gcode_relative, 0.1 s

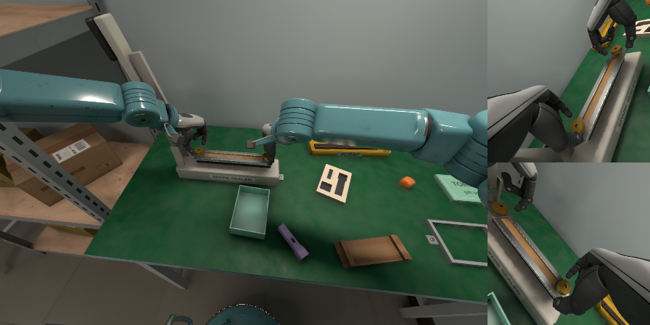R 549 -49 109, 0 1 -100, 99 14 0, 27, tips 15 18 124, 15 76 126, 6 44 74. L 566 167 117, 1 0 -100, -88 47 -1, 22, tips 15 -22 124, 15 -72 126, 6 -44 72. Base. Camera 157 4 513, 66 3 -75, 5 -100 0

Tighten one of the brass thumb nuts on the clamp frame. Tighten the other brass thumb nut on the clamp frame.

T1 G91 G1 X0.0 Y0.0 Z0.0 A0.0 B0.0 C0.0 S26.8
T2 G91 G1 X-0.2 Y-0.1 Z-0.6 A0.0 B0.0 C0.0 S21.0
T2 M100 (thumb) -0.1 -1.2 -0.1
